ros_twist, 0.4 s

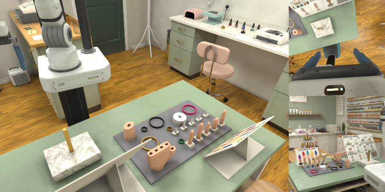R 459 -183 1218, 0 0 -100, 0 -100 0, 110. Base. Camera 1074 -28 1478, -73 35 -58, 43 90 0

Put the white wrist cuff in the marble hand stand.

twist: {linear: {x: 0.000, y: 0.003, z: 0.002}, angular: {x: 0.00, y: 0.00, z: 0.00}}
gripper: {position: 0.110}
cmd_vel: {linear: {x: 0.156, y: -0.001}, angular: {z: 0.339}}
